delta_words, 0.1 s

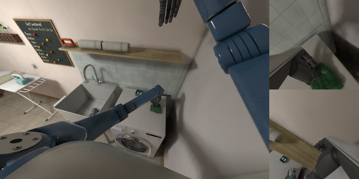R 167 53 671, 0 100 0, 34 0 94, 136, tips 21 -16 175, 30 148 177, 6 149 178, -18 150 173, -40 147 146. L 252 833 669, -8 96 -26, -22 -27 -94, 1, tips 24 -51 178, 34 -75 180, 6 -73 178, -18 -72 172, -40 -75 156. Camera 869, 0 67 75, 100 0 0

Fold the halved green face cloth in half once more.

R right 0 tipaway 0 L right 1 away 5 tipaway 0 open 22t497512499i497481500m500481500r500480501l500483500
